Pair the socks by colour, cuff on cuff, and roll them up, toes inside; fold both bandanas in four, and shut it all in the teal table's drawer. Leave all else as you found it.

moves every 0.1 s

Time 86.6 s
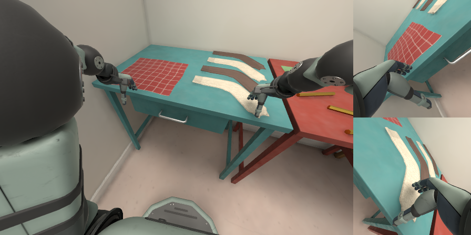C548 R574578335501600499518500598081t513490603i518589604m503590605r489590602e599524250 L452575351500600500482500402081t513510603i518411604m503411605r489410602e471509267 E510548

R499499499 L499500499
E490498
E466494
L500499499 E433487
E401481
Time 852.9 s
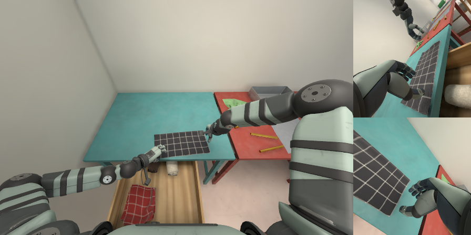C548 R546649343499598482503518598040t512513604i518566605m503566605r489566602e576541296 L478658322527591531439541432040t512487604i518435605m503435605r489434602e385601268 E500548

R490502505504482501500 L508500503498507503500e505499509
R490503505503482502500 L509500503498507503500
R490503505503482502500 L509500503498506503500
R489502505503482501500 L509500503497506504500
R489502505503482501500 L508500504497507504500
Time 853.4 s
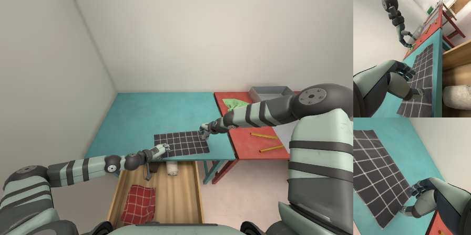C548 R540651346502599488469512594040t512513604i518566605m503566605r489566602e577544297 L482658323525594523429534438040t512487604i518435605m503435605r489434602e388600274 E500548

R489503505503482502500 L508500504498507503500
R489502505504482502500 L508500504498506503500
R490502505504483502500 L509500503498506503500
R490503505503483502500 L509500503498507503500
R489503505503482502500 L508500504498507503500
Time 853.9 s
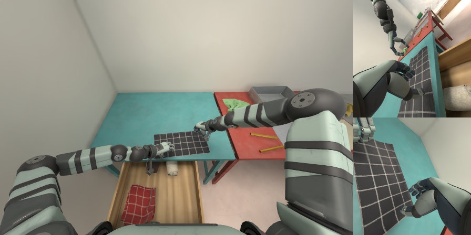C548 R534653350502600495439505579040t512513604i518566605m503566605r489566602e578548298 L487659326522596516420528447040t512487604i518435605m503435605r489434602e393597281 E500548

R488503504503482501500 L508501504498506503500
R489502504503482501500 L508501503498506504500
R488503505503482502500 L508500503498507504500
R487506505502484501500 L510503504498507504500
R484509503501484500500 L512506505498508504500
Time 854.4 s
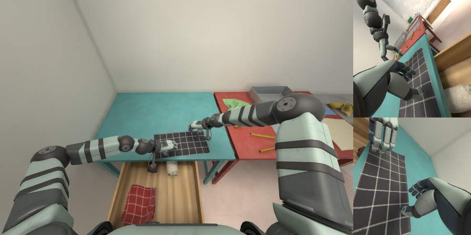C548 R528655353500600500418500557040t512513604i518566605m503566605r489566602e575554302 L491659328518598510413521455040t512487604i518435605m503435605r489434602e399595289 E500548

R482511503500484500500 L512507505499509504500
R482511504500485500500 L512507505499508505500
R483510504500485500500 L512508505499508505500
R483510503500485500500 L513507505499508504500e523502514
R482511504500485500500 L513507505499508504500e522502512
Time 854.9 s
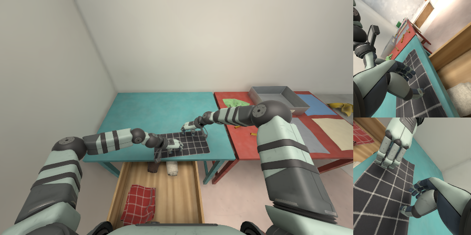C548 R519661355500600500405500530040t512513604i518566605m503566605r489566602e565564306 L498664331511599505406512469040t512487604i518435605m503435605r489434602e410595296 E500548

R483511504500485500500 L512507505499508505500e523500512
R483511504500484501500 L512507505499509505500
R483511503500485500500 L512507505499508504500
R483511503501485500500 L512507505499508504500
R484509503501486500500 L511507504499508505500
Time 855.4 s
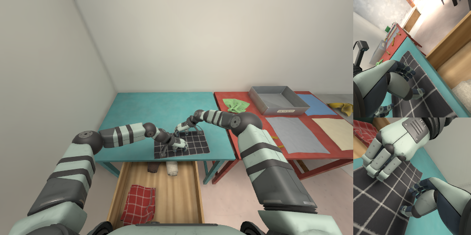C548 R508668358500600500400500498040t512513604i518566605m503566605r489566602e555579308 L505668334503600501401503486040t512487604i518435605m503435605r489434602e423594302 E500548

R490506501500491500500 L507504502
L503500500
L500499499500500500500
hold
hold
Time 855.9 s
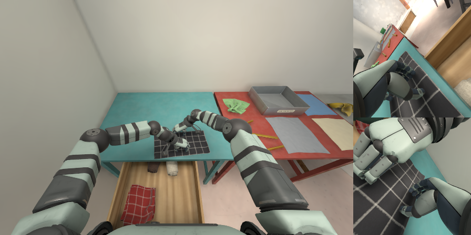C548 R505670359500600500400500490040t512513604i518566605m503566605r489566602e551584308 L507669335500600500401500490040t512487604i518435605m503435605r489434602e427593304 E500548

hold
hold
hold
R500498497
hold
hold
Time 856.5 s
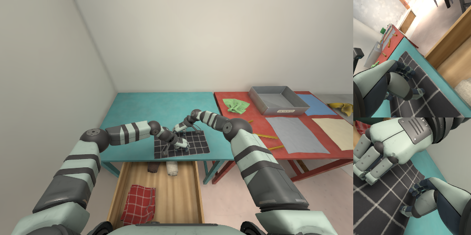C548 R505669359500600499400500490040t512513604i518566605m503566605r489566602e552584308 L507669335500600500401500490040t512487604i518435605m503435605r489434602e427593304 E500548

hold
R501502498 L501502500
R501505498 L503505501
R500507498 L504506500500501500500
R500506498501500500500 L504506500
R500503498
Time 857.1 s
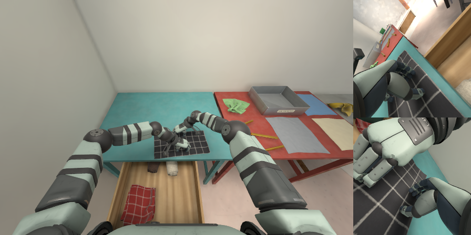C548 R505672359500600500400500490040t512513604i518566605m503566605r489566602e551587307 L508672336500600500400500490040t512487604i518435605m503435605r489434602e430594304 E500548

hold
hold
hold
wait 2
R501500498 L500501499
R500501498 L500502499
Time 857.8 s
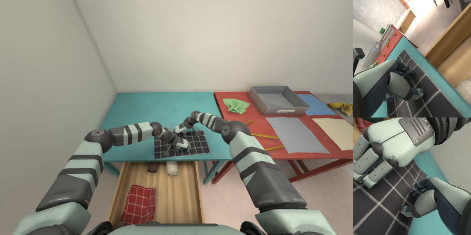C548 R506673359500600500400500490040t512513604i518566605m503566605r489566602e551587307 L508673336500600500400500490040t512487604i518435605m503435605r489434602e430595304 E500548

R500502498 L500502499
R500502498 L500502499
R500502499
R500502499 L500503499
R501502498
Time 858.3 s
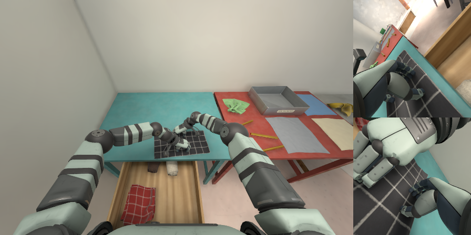C548 R505674360500600501400500490040t513513604i518566605m503565605r489566602e551589307 L508673336501600500400501491040t512487604i518435605m503435605r489434602e430595304 E500548

Li500499501
hold
Li500498501
hold
Lt501499500
Rt500503500i500498500m500498500r500498500 Lt500498500i500501500m500501500r500502500
Rt500506500i500495500m500495500r500495500 L499502499t500495500i500505500m500504500r500505500
Lt500495500
R501503498i500495500m500495500r500495500 Lt500495500i500505500m500504500r500505500
Rt500505500i500495500m500495500r500495500 Lt500496500i500506500m500504500r500505500
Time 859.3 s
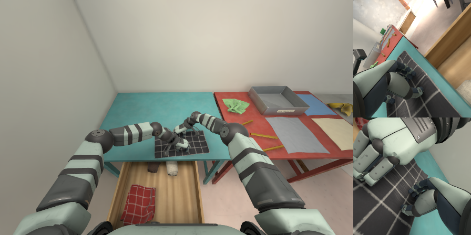C548 R505674360500600501400500490032t513516604i518561605m503561605r489561602e550589307 L508673336501600500400501491032t513483604i518438606m504438605r489439602e430595304 E500548

R500502497i500495500m500495500r500495500 L499503498t500496500i500506500m500504500r500505500
Ri500495500m500495500r500495500 Lt500496500i500506500m500504500r500505500
Rt500505500i500495500m500495500r500495500 Lt500496500i500506499m500504500r500506500
Rt500506500i500495500m500495500r500495500 L498503499t500496500i500507499m500504500r500506500
Rt500506500i500494500m500495500r500495500 Lt500496500i500506500m500504501r500506500
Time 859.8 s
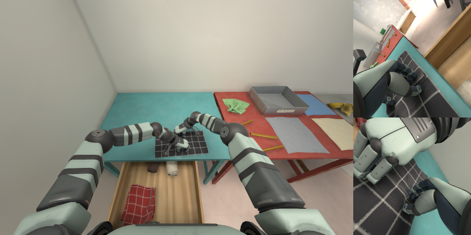C548 R505674360500600501400500490023t513520605i518556606m503554605r489554602e550589307 L508673336501600500400501491021t513478604i517445605m504444605r489447602e430595304 E500548

Rt500506500i500494500m500495500r500495500 Lt500496500m500504500r500506500
Rt500506500i500494500m500495500r500495500 L499502499t500495500i500505500m500505500r500506500
Rt500506500i500493500m500495500r500495500 Lt500495500i500507500m500505500r500506500
R501502497t500507500i500493500m500495500r500495500 Lt500495500m500505500r500506500
Rt500507500i500493500m500495500r500495500 Lt500495500i500507499m500505500r500506500
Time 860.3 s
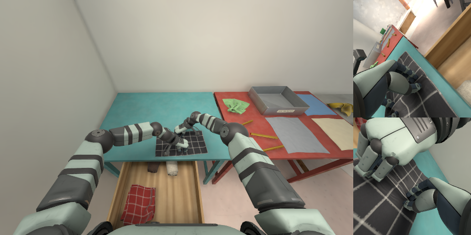C548 R505674360500600501400500490009t513526605i518549606m503547605r489547602e550589307 L508673336501600500400501491010t513473605i517450606m504450605r489455603e430595304 E500548

Rt500507500i500492499m500495500r500495500 Lt500495500i500508499m500505500r500506500
Rt500508499i500492498m500495500r500495500 Lt500494500i500508499m500505500
Rt500504499i500492498m500494500r501495500 Lt500493500i500507499m500505500
Rt501512496i499492497m500497498 Lt500493499i500506498m500506499
Rt501519494i498488496m501495497 Lt500497499m500506499
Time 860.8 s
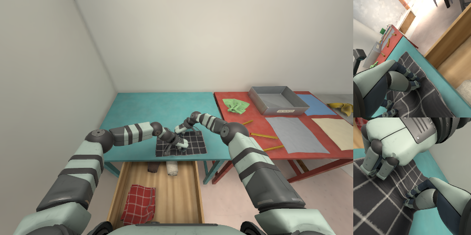C548 R505674360500600501400500490001t512529606i518543606m503541606r490539602e551589307 L508673336501600500400501491000t512469606i518458605m503456606r489462603e430595305 E500548

R501502498t502525491i498487494m501495496 Lt501491497m500503498
Lt502484495i499508497m500504498
Ri499486494 Lt502477492i498511496m501505497
Lt503476491i498511495
R500503498
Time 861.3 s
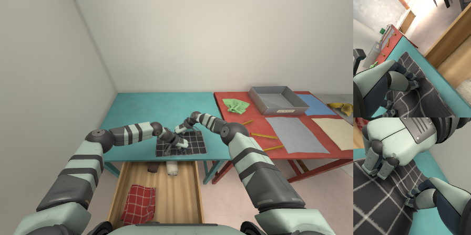C548 R506674360500600500400500490000t512531606i517545606m503542606r490539602e551589307 L508673336500600500400500491000t511468605i516458606m504458606r489462603e430595305 E500548

hold
R500502498
hold
L499503499
hold
hold
hold
L499502499
hold
hold
L499503499
hold
hold
hold
L499502499
R500503498
hold
L499503499
R500502498
hold
hold
hold
L499502499
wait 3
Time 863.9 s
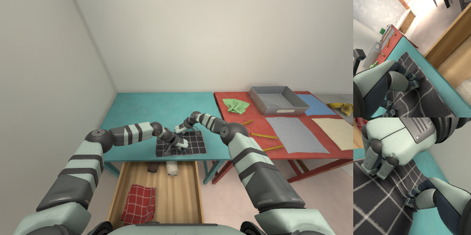C548 R505674360500600500400500490000t512531606i517544606m503542606r490539602e550589307 L508673336500600500400500491000t510468605i514457605m504458606r489462603e430595305 E500548

L499501501
L499499503
L499497504
L500496504500499501500
R501502497 L500497506
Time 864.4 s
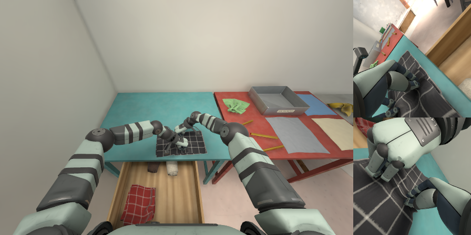C548 R505674360500600500400500490000t512531606i517544606m503542606r490539602e551589307 L508672338499600500401499490000t510468605i514457605m504458606r489462603e431594305 E500548

L499498507500500500500
L498499508
L499500508
L500500504
hold
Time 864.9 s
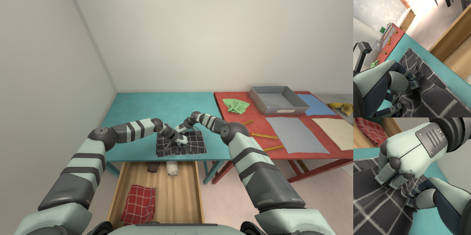C548 R506674359500600501400500490000t512531606i517545606m503542606r490539602e551588307 L508672342500600500400500490000t510468605i514457605m504458606r489462603e433593305 E500548

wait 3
Lt504479492
Lt504487495i503506497m499500498r500494500
Lt503503498i502494500m499489499r499487501
Lt502514499i502487499m499482500r500479500
Lt501518500i501481500m500485500r500481500
Li501484500m500489500r501488499
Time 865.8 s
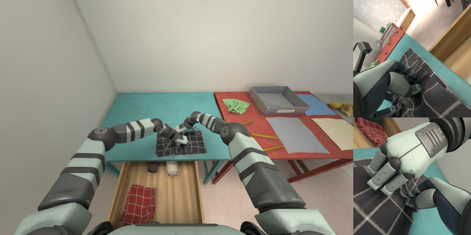C548 R506674359500600501400500490000t512531606i517545606m503542606r490539602e551588307 L508672342500600500401500490025t512480604i517443605m503442605r489442603e433593305 E500548

Lt500507500i501492500r501494499
Li500498500
hold
hold
Lt500499500
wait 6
L500498499
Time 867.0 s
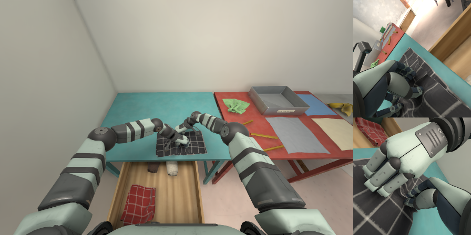C548 R506674359500600501400500490000t512531606i517545606m503542606r490539602e551588307 L508672342500600500400500490032t513483604i518438605m503438605r490438602e433593305 E500548

L500496499
L500495499
L500495499
L499495500
L499495500
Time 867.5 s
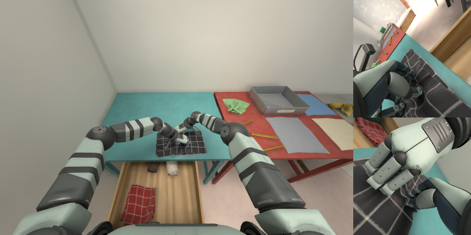C548 R505674359500600501400500490000t512531606i517545606m503542606r490539602e551588307 L507669342500600500401500490032t513483604i518438605m503438605r490438602e432592305 E500548

L500496499
hold
hold
hold
L499499495500499500500
L498497490500498500500
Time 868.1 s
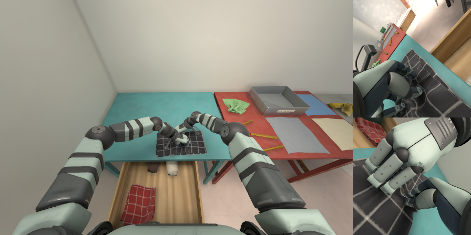C548 R505674359500600501400500490000t512531606i517545606m503542606r490539602e551588307 L507669341500600500401500490032t513483604i518438605m503438605r490438602e431591305 E500548

L498496488500497499500
L498497489
L498501489500498500500
L499505490500498500500
L499507491500497500500e496509497
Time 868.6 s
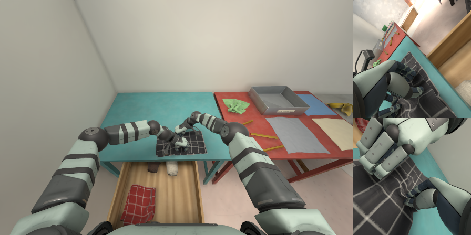C548 R506674360500600501400500490000t512531606i517545606m503542606r490539602e551588307 L506669335500600500401500485032t513483604i518438605m503438605r490438602e427592304 E500548

L498506491e496509497
L499503493499499500500
hold
hold
hold
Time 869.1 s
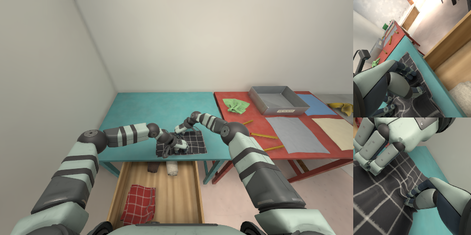C548 R506674360500600501400500490000t512531606i517545606m503542606r490539602e551588307 L506670333500600499401500483032t513483604i518438605m503438605r490438602e425594303 E500548

L500501498501500500500
L500503497
L501503496
L501503496
L501503497
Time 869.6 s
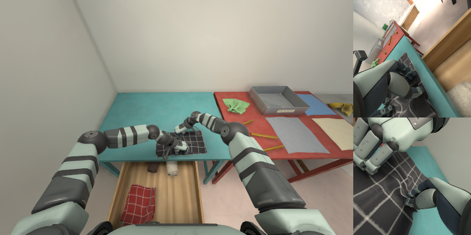C548 R506674360500600501400500490000t512531606i517545606m503542606r490539602e551588307 L506672332500600500401500483032t513483604i518438605m503438605r490438602e425595303 E500548

L500503499
hold
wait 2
L500500499
L500501499
L500502499
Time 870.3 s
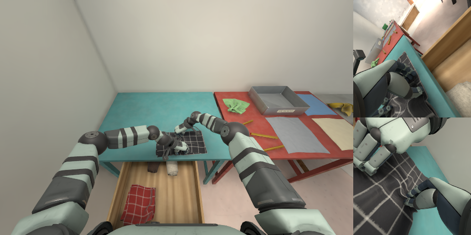C548 R506674360500600501400500490000t512531606i517545606m503542606r490539602e551588307 L506673332500600500401500483032t513483604i518438605m503438605r490438602e425595303 E500548

L500502499
L500503499
L500503499500500501500
L500502499
Lm501500501
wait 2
L499502499500500500500m500499501
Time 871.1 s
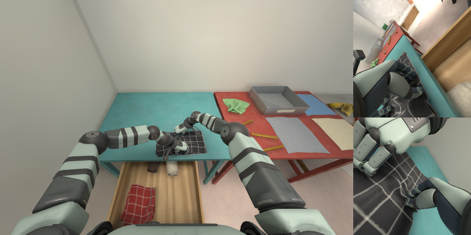C548 R506674360500600501400500490000t512531606i517545606m503542606r490539602e551588307 L507673332500600500401500483032t512483604i518439605m504439605r490438602e425595303 E500548

L499502499500500499500
L499502499500501498500
L499503499500501497500t500500501
Lm500498501
L499503498500500499500m500499500
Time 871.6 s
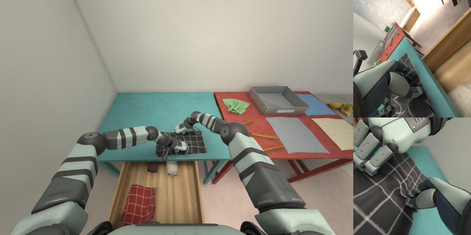C548 R506674360500600501400500490000t512531606i517545606m503542606r490539602e551588307 L507673332504600501401504484032t513483605i518438605m504438606r490438602e424596302 E500548

hold
L500503499
L500502499
Lt500501500
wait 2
L499503499499500500500t500500499
L499502499499500501500
L500502499499500502500
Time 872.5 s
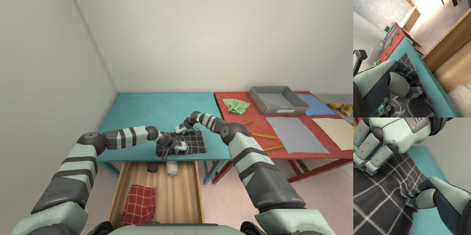C548 R506674360500600501400500490000t512531606i517545606m503542606r490539602e551588307 L506673332503600500401503483032t513482604i518438605m504438606r490438602e424596302 E500548

L501502499499500503500t500501500
L500502499m500501500
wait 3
L499503499m499500500
hold
hold
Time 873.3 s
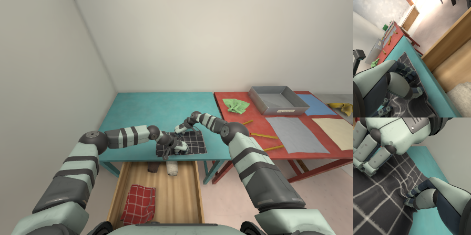C548 R506674360500600501400500490000t512531606i517545606m503542606r490539602e551588307 L507673332501600500401501484032t513483604i518438605m503439605r490438602e425595303 E500548

hold
Lt500500501
Lt500497500i500503500m500503500r500503500
Lt500496500i500505500m500504500r500504500
Lt500495500m501504500r500504500
L499502499i500505500m501504500r500504500
Lt500496500i500505500m500504500r500504500
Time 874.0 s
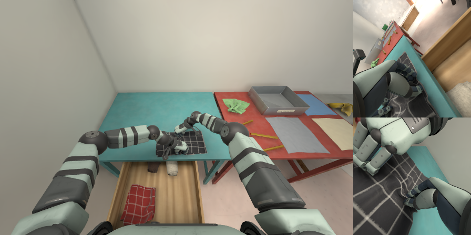C548 R506674360500600501400500490000t512531606i517545606m503542606r490539602e551588307 L506673332501600500401501483023t512480605i518444605m504443605r490443602e425595303 E500548

Lt500495500i500505500m500504500r500504500
Lt500495500i500505500m500504500r500504500
Lt500495500i500505500m500504500r500504500
Lt500495500i500505500m500504500r500504500
Lt500495500i500506500m500504501r500504500
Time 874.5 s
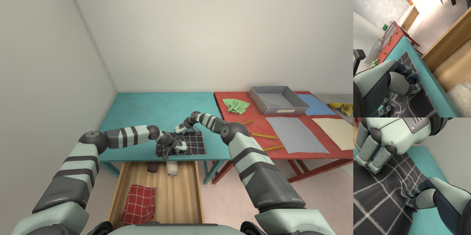C548 R506674360500600501400500490000t512531606i517545606m503542606r490539602e551588307 L506673332501600500401501483012t512474605i517450606m503449605r490449602e425595303 E500548

L500503498t500494500i500506500m500504501r500504500
Lt500494500i500506500m500505500r500504500
L499503498t500494500i500507499m500505500r500504500
Lt500494500i500507499m500505500r500504500
Lt500493499i500506498m500505500r500504500
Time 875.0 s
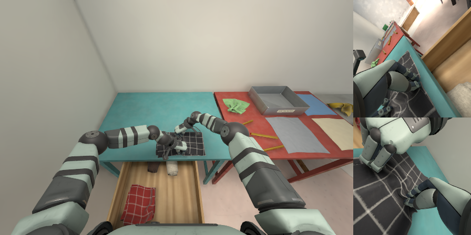C548 R506674360500600501400500490000t512531606i517545606m503542606r490539602e551588307 L507673332501600500401501483000t512469606i518457606m503456606r490455602e425595303 E500548

L499503499t501496499m500505500r500505500
L499502499t501497499i500503499m500506500r500505500
Lt501489497i499505498m500502499r500505500
L498503499t502481494i499508497m500503498
Lt503473490i498512495m501504497
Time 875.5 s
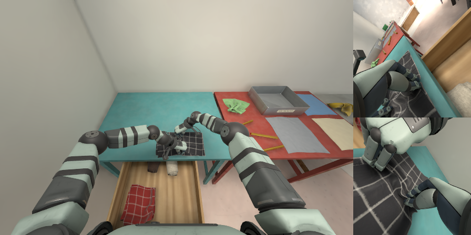C548 R506674360500600501400500490000t512531606i517545606m503542606r490539602e551588307 L506673332501600500401501484000t512470606i518459605m503458606r490461602e425595303 E500548

Lt503473489i498513494m501505496
Lt503473489
Lm500505497
Lr500501500
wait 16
R500499498 L500499498
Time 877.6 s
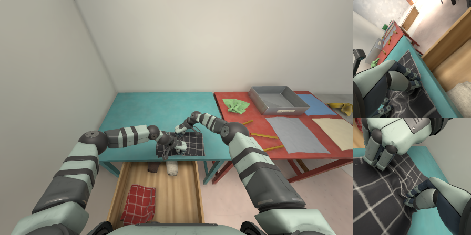C548 R506674360500600501400500490000t512531606i517545606m503542606r490539602e551588307 L506673332501600500401501483000t513469606i520458606m503460604r490462602e425595303 E500548

R500495498 L500495497
R500492498 L500493498
R500490498 L500491498501501500500
R500490498 L500491497
R500490499 L500491498500501501500
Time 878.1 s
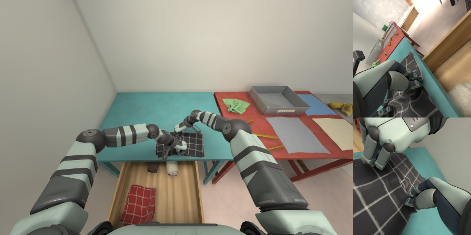C548 R505671359500600500400500490000t512531606i517544606m503543606r490539602e551584307 L506670331501600500401501484000t513469606i520458606m503459604r490462602e424593303 E500548

R500491499 L500491499
R500491499 L500491498
R500491498499501500500 L500491498500501500500
R500491498 L500491498
R500491499 L500491498
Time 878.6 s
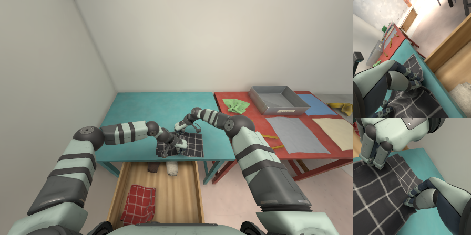C548 R505666359500600499400500491000t512531606i517544606m503543606r490539602e552580308 L506665331500600500401500486000t513469606i520458606m503459604r490462602e424590303 E500548

R500492498 L500492498
R500494498
R500497499
L500499499
hold
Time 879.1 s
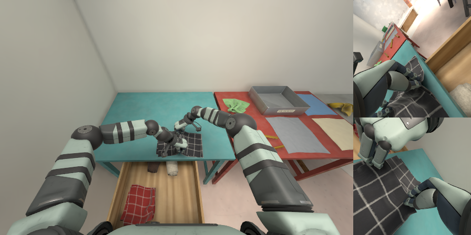C548 R505663360500600499400500491000t512531606i517544606m503543606r490539602e552578308 L506662330500600500401500486000t513469606i520458606m503459604r490462602e423588303 E500548

hold
hold
R500493498 L500494499500501500500
R500486498 L500487498
R501483498 L501484498501501500500
R501484497501501500500 L501485498
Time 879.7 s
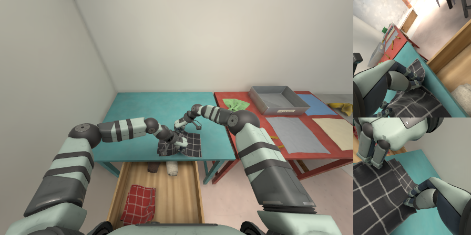C548 R505660359500600499400500491000t512531606i517544606m503543606r490539602e553574308 L506659330500600500401500487000t513469606i520458606m503459604r490462602e423586304 E500548

R500484498 L500485499500501500500e499495500
R500484498 L500485499e499495500
R500484498 L500485499500501500500e500493501
R501484498 L500485498500501501500e501492501
R501484498 L500484498
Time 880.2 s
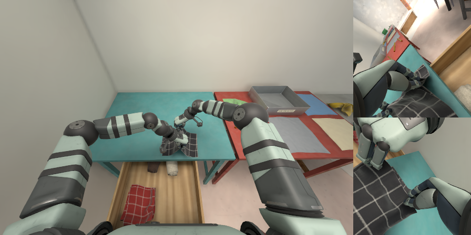C548 R505651359500600500400500492000t512531606i517544606m503543606r490539602e555566307 L506651330500600500401500489000t513469606i520458606m503460604r490462602e422582304 E500548

R500484498500501500500 L501484498500501500500
R500484498 L500485498500501500500
R500484498 L500485499500501500500
R500484499 L500484499500501500500
R500484498 L501484498500501500500
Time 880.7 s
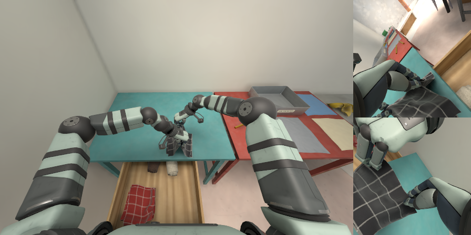C548 R505643359500600500400500493000t512531606i517544606m503543606r490539602e555560306 L507642330500600500400500491000t513469606i520458606m503460604r490462602e422577304 E500548

R500484498 L501485498500501500500
R500484498500501500500 L500485498
R501484498 L500485498501501500500
R501484498 L500485499501501500500
R500484498 L501484499500501500500
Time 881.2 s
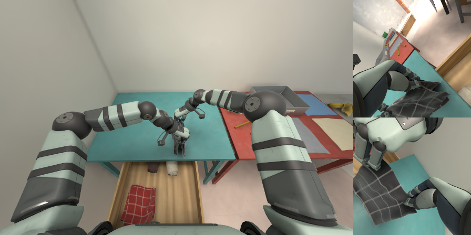C548 R505634359500600500400500494000t512531606i517544606m503543606r490539602e557554305 L507634330500600501400500492000t513469606i520458606m503460604r490462602e421572304 E500548

R500484498 L501484498e503494500
R500484498500501500500 L500485498500501500500e502497500
R500485498 L500486498
R500491498 L500491499500501500500
R501497498
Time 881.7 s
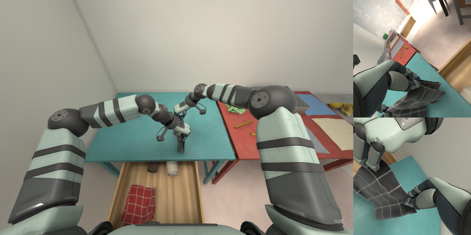C548 R505627359500600500400500495000t512531606i517544606m503543606r490539602e557549303 L507626329500600500400500494000t513469606i520458606m503460604r490462602e421568304 E500548

hold
hold
hold
hold
hold
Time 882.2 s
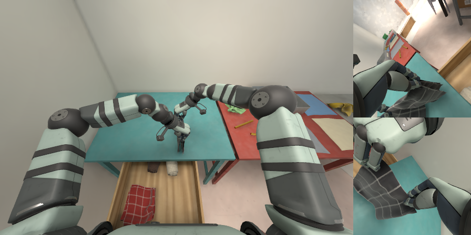C548 R505627359500600500400500495000t512531606i517544606m503543606r490539602e557549303 L507626329500600500400500494000t513469606i520458606m503460604r490462602e422568304 E500548

hold
R500499499
hold
hold
hold
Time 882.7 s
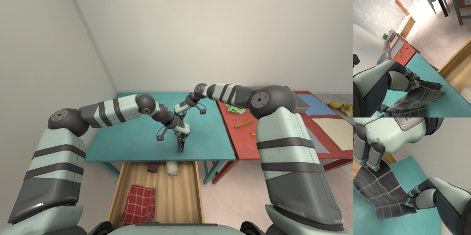C548 R505627359500600500400500495000t512531606i517544606m503543606r490539602e557549303 L507626329500600500400500494000t513469606i520458605m503460604r490462602e422568304 E500548

hold
hold
hold
hold
hold
